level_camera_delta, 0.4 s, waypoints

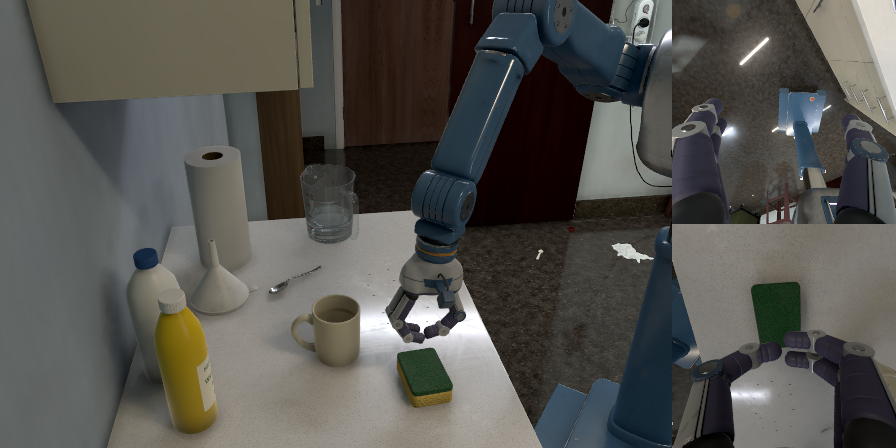R 115 623 736, -10 99 -6, -98 -11 -18, 2, tips 0 -11 129, 12 8 131, -12 8 131. L 608 323 506, 0 100 0, -82 0 57, 126, tips 0 75 145, 12 -74 147, -12 -74 147. Camera 707, -1 49 87, 100 3 0

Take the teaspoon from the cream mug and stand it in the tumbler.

R473451534497513500520t500491500i500511500m500510499 L500500500500500500500
